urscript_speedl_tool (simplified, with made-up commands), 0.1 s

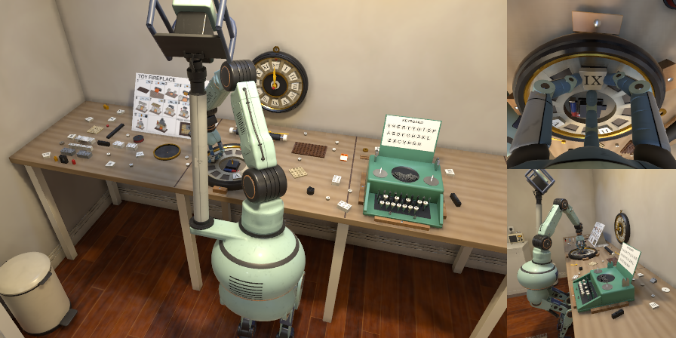R -201 1029 1459, 5 100 0, 67 -3 74, 28, tips 0 -24 148, 23 15 147, -13 8 144. Base. Camera 1858, -1 60 80, 100 2 0

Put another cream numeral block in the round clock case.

speedl(in_tool([0.000, 0.000, 0.000, 0.00, 0.00, 0.00]), a=5)
rq_move(231)
set_thumb([0.000, 0.000, 0.000])
set_index([0.000, 0.000, 0.000])
set_middle([0.000, 0.000, 0.000])
set_base([0.000, 0.000, 0.00])
